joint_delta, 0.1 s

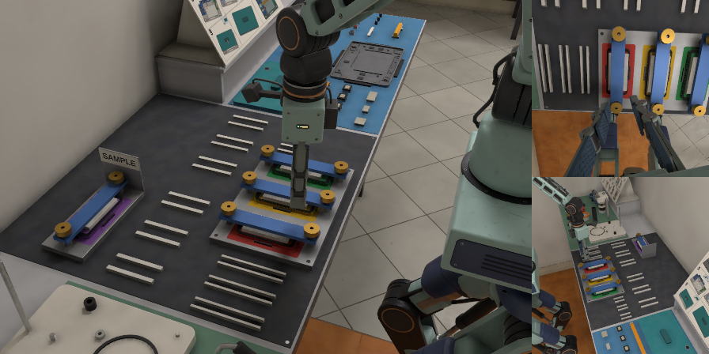R joints -83 36 -79 135 50 49 130, 346 90 911, 1 0 -100, 32 -95 1, 37. Torso joints 341. Base. Camera 129 751 1477, 30 -73 -62, -92 -38 0

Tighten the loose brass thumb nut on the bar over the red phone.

R537453484417394559391500 B500500500
